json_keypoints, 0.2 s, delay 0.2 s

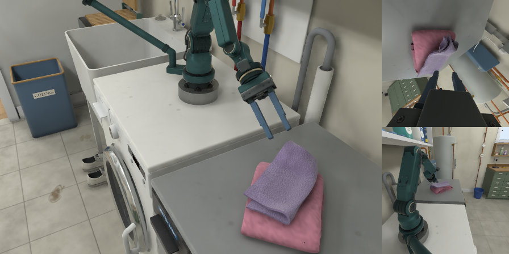R 352 293 149, 64 56 -52, -21 78 58, 34. Camera 990 275 595, -77 -24 -59, -29 96 0
{"arm": {"points": [275.1, 225.7, 212.2, 357.6, 271.8, 133.5, 346.3, 314.2, 165.0]}}

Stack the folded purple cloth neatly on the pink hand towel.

{"arm": {"points": [254.6, 201.4, 185.9, 324.9, 269.3, 111.2, 320.3, 300.7, 154.9]}}
